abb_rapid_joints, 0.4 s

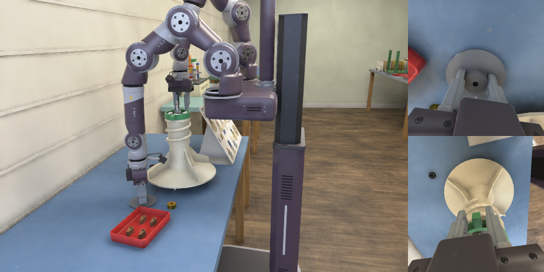R joints -36 9 29 123 0 19 123, 281 -27 289, 1 0 -100, -100 -6 -1, 32. L joints 11 46 67 63 3 4 16, 350 246 20, -1 -1 -100, 50 -86 0, 36. Torso joints 771. Base. Camera -159 1135 548, 28 -92 -29, -96 -28 -4
T_ROB_R: MoveAbsJ [-36.3,8.5,28.9,123.0,-0.1,19.0,123.2], vmax, fine, tool0;
T_ROB_R: g_MoveTo 32.0;
T_ROB_L: MoveAbsJ [11.2,45.7,67.4,63.4,3.3,3.9,15.6], vmax, fine, tool0;
T_ROB_L: g_MoveTo 36.5;
Set_torso [771.0];
Set_base [0.0,0.0,0.0];

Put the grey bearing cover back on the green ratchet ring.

T_ROB_R: MoveAbsJ [-33.0,6.4,25.4,122.0,-0.7,25.9,107.2], vmax, fine, tool0;
T_ROB_L: MoveAbsJ [10.7,34.5,68.3,72.2,2.5,5.5,17.0], vmax, fine, tool0;
T_ROB_L: g_MoveTo 0.1;
